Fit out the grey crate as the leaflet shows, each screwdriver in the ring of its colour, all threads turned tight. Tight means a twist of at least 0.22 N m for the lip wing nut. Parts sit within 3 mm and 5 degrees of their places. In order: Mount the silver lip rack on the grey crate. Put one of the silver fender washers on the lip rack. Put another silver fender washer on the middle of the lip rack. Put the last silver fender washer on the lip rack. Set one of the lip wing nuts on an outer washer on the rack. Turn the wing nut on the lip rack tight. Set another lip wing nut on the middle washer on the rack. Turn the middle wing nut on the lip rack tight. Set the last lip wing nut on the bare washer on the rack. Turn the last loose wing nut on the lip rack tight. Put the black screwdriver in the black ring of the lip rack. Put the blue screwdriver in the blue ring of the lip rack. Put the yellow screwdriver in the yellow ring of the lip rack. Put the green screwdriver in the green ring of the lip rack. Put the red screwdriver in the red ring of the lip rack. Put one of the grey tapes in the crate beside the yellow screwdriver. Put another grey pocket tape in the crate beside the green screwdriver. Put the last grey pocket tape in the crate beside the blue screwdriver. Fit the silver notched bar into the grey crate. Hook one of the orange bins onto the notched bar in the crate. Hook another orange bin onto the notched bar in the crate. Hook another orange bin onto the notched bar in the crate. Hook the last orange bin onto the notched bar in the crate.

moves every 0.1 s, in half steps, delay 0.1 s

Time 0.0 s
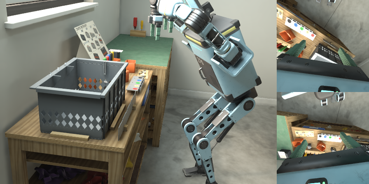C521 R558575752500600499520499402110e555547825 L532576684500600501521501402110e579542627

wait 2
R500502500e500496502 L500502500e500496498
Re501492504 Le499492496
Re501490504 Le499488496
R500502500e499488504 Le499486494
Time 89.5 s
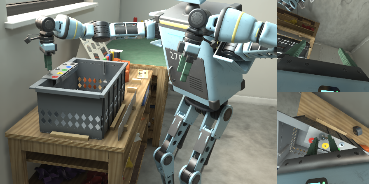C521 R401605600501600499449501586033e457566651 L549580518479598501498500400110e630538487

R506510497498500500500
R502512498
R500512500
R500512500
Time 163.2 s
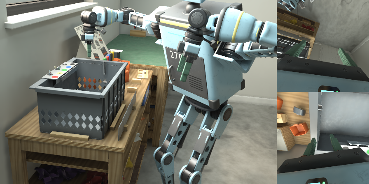C521 R441605683499600500514500401047e496548738 L549580518479598501498500400110e630537487

R573518616500510498500
R571526614500510498500e613446532
R571534612500510498500e608460522
R571540610500510498500e601470513
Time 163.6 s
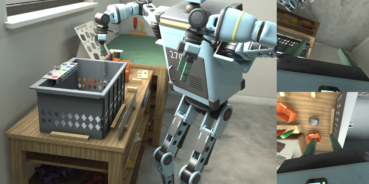C521 R457611707500600499507499400047e521535746 L549580518479598501498500400110e630537487

R571544610500510500500e590478507
R568544608500510500500e583486503 L500498500
R569546610502510500500e575494502
R568548608502510498500e564502500
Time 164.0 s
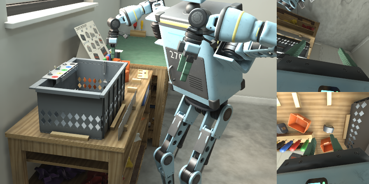C521 R471621731500600499499499400047e540532747 L549580518479598501498500400110e630537487

R568546608500510500500e561508500
R568548608500508500500e552514499
R568546608502508500500e546520500
R570548608502510498500e526510499
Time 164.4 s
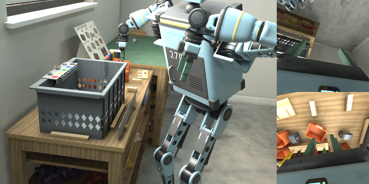C521 R486632755500600500493500400047e552535747 L549580518479598501498500400110e630537487

R568546606500510500500e498490498
R568546608500510500500e484492500
R566546608502510500500e499524506
R566546608502508500500
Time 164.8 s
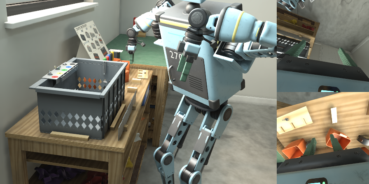C521 R500642778500600500485500401047e551537747 L549580518479598501498500400110e630537487

R568548608500508500500
R568548606500508500500
R563548601502506498500
R554546590502504498500
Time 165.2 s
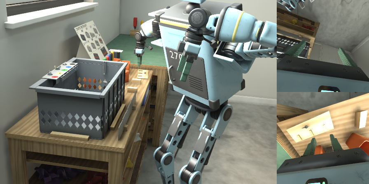C521 R514651799500600500480499402047e554550749 L549580518479598501498500400110e630537487

R544542573
R528538547500502500500
R515532522
R503518508
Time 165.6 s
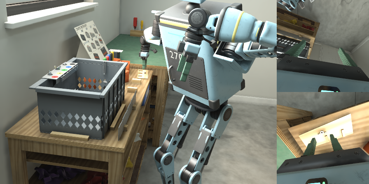C521 R522660813500600500478500403047e549570749 L549580519479598501498500400110e630537487

hold
hold
R504514498
R509530495
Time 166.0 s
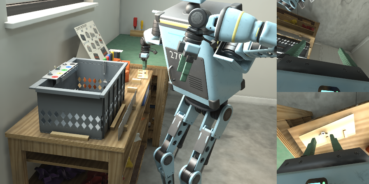C521 R522662813500600500478500402047e549571749 L549580518479598501498500400110e630537487

R507532495
R504526498
R500514498
R500504500502500500500
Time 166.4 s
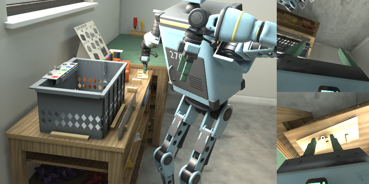C521 R524667812500600500478500403047e548576748 L549580518479598501498500400110e630537487

hold
R500500500
hold
R498500500500500500473
hold
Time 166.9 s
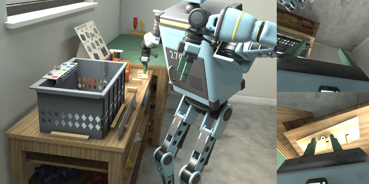C521 R524667812500600501478501403047e549575749 L549580518479598501498500400110e630537487

R500500500
hold
hold
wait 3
R495474491
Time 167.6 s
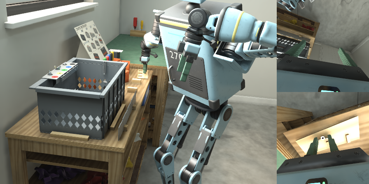C521 R523667812500600501478501403033e549575749 L549580518479598501498500400110e630537487

R485450480500496500500
R470442457500486500500
R453446435498478502500
R441450421498464502500
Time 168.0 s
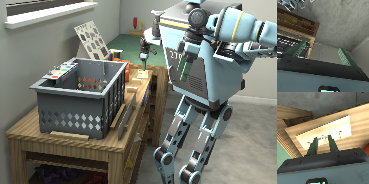C521 R519658805500600501484501401033e555560749 L549580518479598501498500400110e630537487

R434452408498446500500
R429452402498432500500e485418496
R427450401498424500500e463410493
R426452399498422500500e456418489
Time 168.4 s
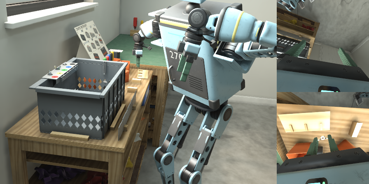C521 R505647786500600501526501403033e553542748 L549580518479598501498500400110e630537487

R426454397496422501500e464440490
R426454399496422501500e475460491
R429454400498424500500e475472493
R427454401498422500500e471478496
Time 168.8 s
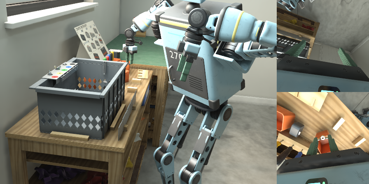C521 R489637763500600500575500434033e546531746 L549580518479598501498500400110e630537487

R429452402498424498500e467486498
R429454400500424498500e462494499
R429454400500424500500
R429454402498424500500
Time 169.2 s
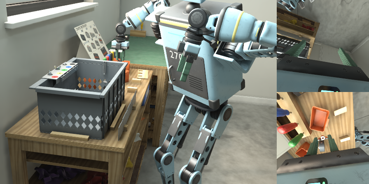C521 R474627742500600500599500486033e538529746 L549580518479598501498500400110e630537487

R429454400498424500500
R429454400498424498500
R427454401500424498500e427528497
R427454401500424500500e421536494
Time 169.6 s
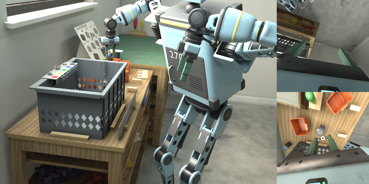C521 R459616720501600500591499542033e524532745 L549580518479598501498500400110e630537487

R426454399500422500500e414540489
R427456401500424500500e405548480
R426460399500422498500
R424468397500422498500
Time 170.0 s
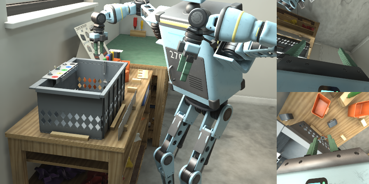C521 R444606698501600501553499585033e503542741 L549580518479598501498500400110e630537487

R424476393500420500500
R424484393500418500500
R423488391500418500500
R424490393500424500500e404568395
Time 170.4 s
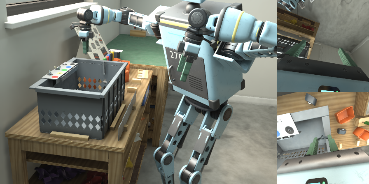C521 R427601676501600501495499600033e479561726 L549580518479598501498500400110e630537487

R424492393500430500500
R431496404500444502500
R443508417500464502500e452508411
R458516441500480502500e470498437
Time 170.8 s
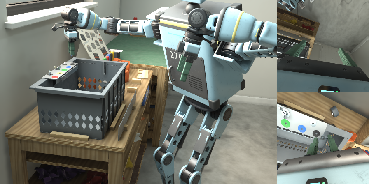C521 R412600654500600501450499587033e464568703 L549580518479598501498500400110e630537487

R476524469500492502500e486502468
R488524487
hold
hold
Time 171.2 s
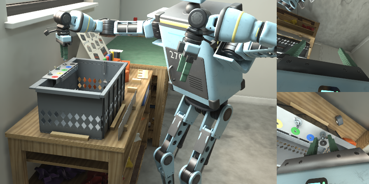C521 R408604647500600502445498584033e462568698 L549580518479598501498500400110e630537487

hold
hold
R502504500498500498500
R502508502496500499500
R502508502496500499500
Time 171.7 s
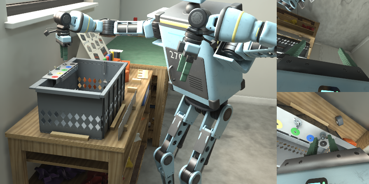C521 R408604647500600500446500584033e463568699 L549580518479598501498500400110e630537487

R502510500496500501500
R502510500
R502510500
R500510500
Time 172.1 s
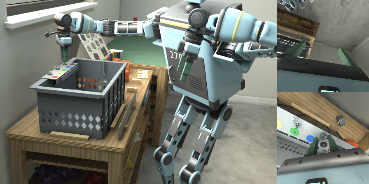C521 R408606647500600498446501584033e463569701 L549580518479598501498500400110e630537487

R500512500
R500498500
hold
hold
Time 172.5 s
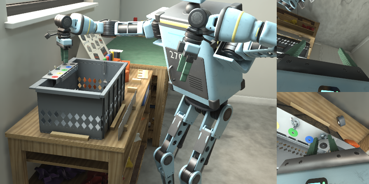C521 R408608648500600499446501584033e464570701 L549580519479598501498500400110e630537487

hold
hold
hold
R500504500500510498500
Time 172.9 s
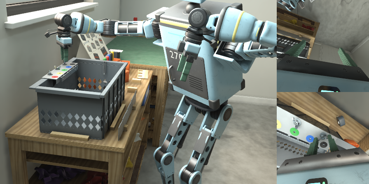C521 R408606647500600498446501584033e463569700 L549580518479598501498500400110e630537487

R500504500500530498500
R500504500500550500500
R500504500500566500500
R500504500500576500500
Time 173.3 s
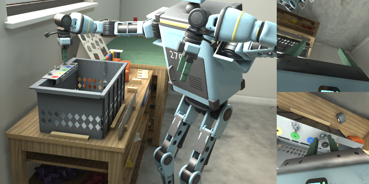C521 R408607647500600498470502595033e463570700 L549580518479598501498500400110e630537487

R500502500502580500500
R500500500502580500500
R500502500500580500500
R500504500500580500500
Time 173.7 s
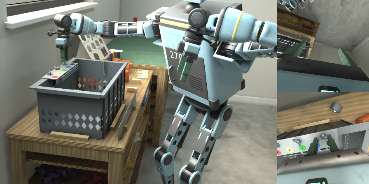C521 R408607648500600498528501596033e463571700 L549580518479598501498500400110e630537487

R500504500500580500500
R500502500500578500500
R500502500500580500500
R500504500500580500500
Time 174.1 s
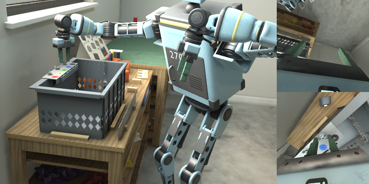C521 R408608647500600498577501564033e464573699 L549580518479598501498500400110e630537487

R500504500502580500500
R500504500502580500500
R500504500500580500500
R500504500500580500500
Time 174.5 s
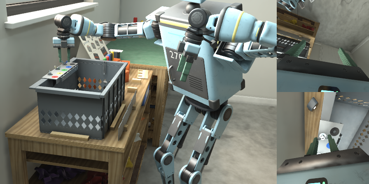C521 R408608647500600498599500510033e464574699 L549580518479598501498500400110e630537487

R502504500500580500500
R502502500500580500500
R502502500500580500500
R502502500500580500500
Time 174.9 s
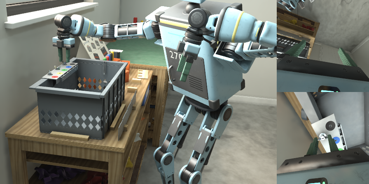C521 R408608647500600498588499452033e464575698 L549580518479598501498500400110e630537487

R502504500502578500500
R502502500502578500500
R502502500500580500500
R502502500500580500500
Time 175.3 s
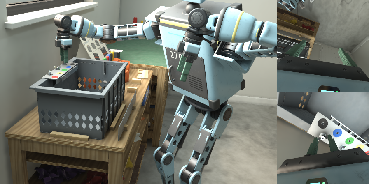C521 R408608648500600498547498411033e464577697 L549580518479598501498500400110e630537487

R502502500500580500500
R504502498500580500500
R504502498500578498500
R504502498500578498500
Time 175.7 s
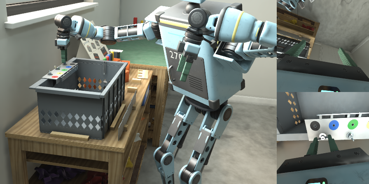C521 R408608648499600498489498401033e464579696 L549580519479598501498500400110e630537487

R504502498500580500500
R504502498500580500500
R504502498500580498500
R501502496500580498500
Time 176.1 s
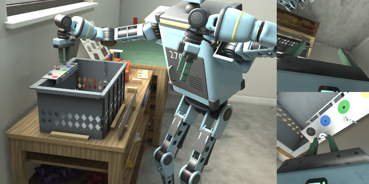C521 R408608648499600498435498424033e464581695 L549580519479598501498500400110e630537487

R501502496500578500500
R501502496500580500500
R501502496500578500500
R501504496498578500500
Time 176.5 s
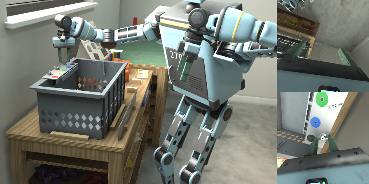C521 R408608648500600499404500473033e464584693 L549580519479598501498500400110e630537487

R501502496498580500500
R501502496500578500500
R501502496500568500500
R501502496498554500500
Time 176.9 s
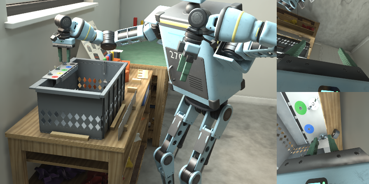C521 R408609648500600499405500530033e464584692 L549580519479598501498500400110e630537487

R501502496498532500500
hold
hold
R499504496500482500511e498480514
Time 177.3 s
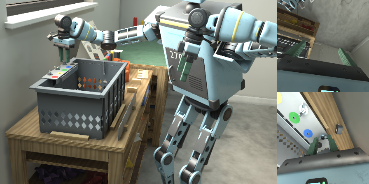C521 R408609648500600498413501549033e464585692 L549580519479598501498500400110e630537487

R499504496500460500500e497462527
R500504498498426500500e498448534
R500506498498396500500e498438534
R500508502498384498500e499446526
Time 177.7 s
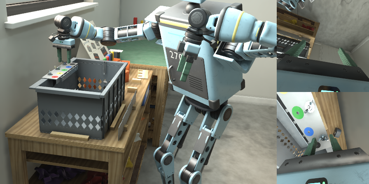C521 R408609647500600499402500521044e464578697 L549580518479598501498500400110e630537487

R500508502500384498500e500470514
R500506500500384500500
R500508498500384500500
R500502498498386500500
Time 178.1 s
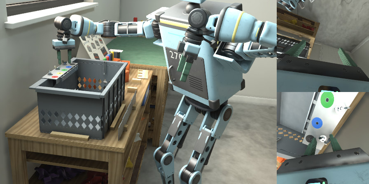C521 R408611647500600499427499431044e464571700 L549580518479598501498500400110e630537487

R500502500500386500500
R500502500500384500500
R500502500500384500500e498492500
R500500500500386500500
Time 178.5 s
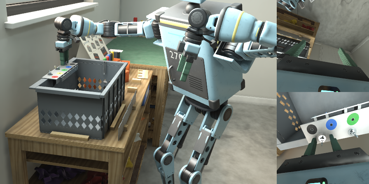C521 R408611647500600498504498400044e464570701 L549580518479598501498500400110e630537487

R500498500500386500500
R500500500500384498500
R500500500500384500500
R500500500500384500500
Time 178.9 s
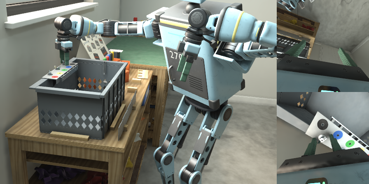C521 R408611647500600498578499438044e464570701 L549580518479598501498500400110e630537487

R500502500500386500500e500492502
R500500500500386500500
R500498500500384500500
R500500500500384500500
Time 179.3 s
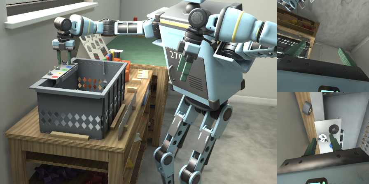C521 R408611647500600498598500518044e464568701 L549580518479598501498500400110e630537487

R500502500500386500500
R500500500500386500500
R500500500500386500500e500492502
R500500500498390500500
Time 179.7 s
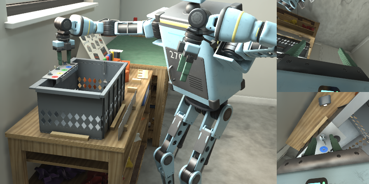C521 R408611647500600499552501586044e464568701 L549580518479598501498500400110e630537487

R500500500498414500500
R500502500500448500463
R500500500500496500500
R500500500500538500500
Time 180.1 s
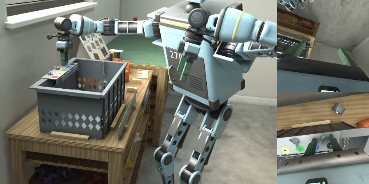C521 R408611647500600498502502600033e464568701 L549580518479598501498500400110e630537487

R500500500500576500500
R499500496500602500500
R499500496500614500500e498498498
R499500496500616500500
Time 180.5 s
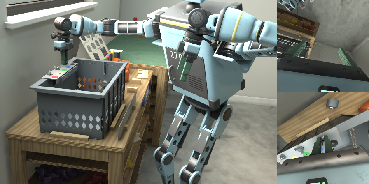C521 R408611647500600499558501581012e464568701 L549580519479598501498500400110e630537487

R499500496500618500500
R499500496500616500500
R501500496500616500500
R501498496500616500500
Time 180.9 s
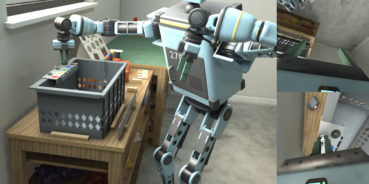C521 R408611647500600498600500509012e464569701 L549580519479598501498500400110e630537487

R501498496500616500500e500498498
R501498496500616500500
R501498496500616500500
R501498496500616500500
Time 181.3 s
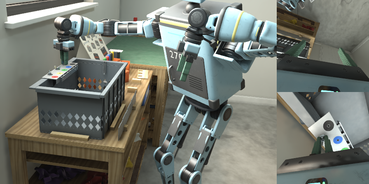C521 R408611647500600498573499431012e464569701 L549580519479598501498500400110e630537487

R501498496500616500500
R501498496500616500500e498500498
R501498496500616500500
R501498496500616500500
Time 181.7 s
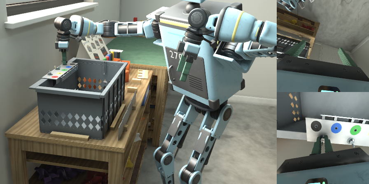C521 R408612647500600499495499400012e464570701 L549580519479598501498500400110e630537487

R501498496500616500500
R501498496500616500500
R501498496500616500500e500500498
R501498494500616500500
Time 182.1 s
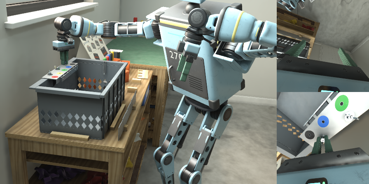C521 R408612648500600498422499438012e464571700 L549580519479598501498500400110e630537487

R501498494500616500500
R501498494500618500500
R501498494500612502500
R501498494500592502500e500500500
